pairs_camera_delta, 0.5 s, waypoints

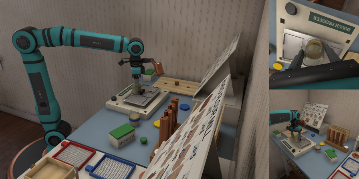R 11 -20 1227, 2 90 43, -1 -43 90, 65. Base. Camera 616, -2 -90 -44

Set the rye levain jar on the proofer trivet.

position x=-2 y=-55 z=-40 rotation rx=+0.0 ry=-0.5 rz=-0.2
